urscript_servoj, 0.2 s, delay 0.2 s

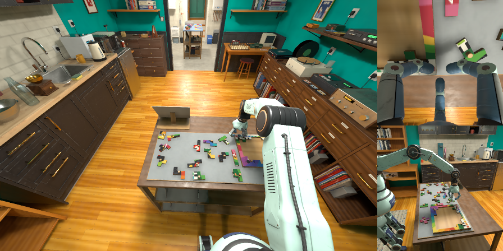R joints 9 58 61 1 56 -68, 635 -105 873, 0 1 -100, 53 85 0, 26, tips 0 -21 132, 18 10 132, -18 10 132. Torso joints 309. Base. Camera 50 213 1563, 70 2 -72, 3 -100 0
servoj([0.1629, 1.0208, 1.0673, 0.0233, 0.9692, -1.1919])
rq_move(209)
set_thumb([0.000, -0.021, 0.132])
set_index([0.018, 0.010, 0.132])
set_middle([-0.018, 0.010, 0.132])
set_torso([0.309])
set_base([0.000, 0.000, 0.0000])

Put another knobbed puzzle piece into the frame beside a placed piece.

servoj([-0.0041, 0.9503, 1.2247, 0.0034, 0.8822, -0.4275])
set_base([0.000, 0.000, -0.0001])
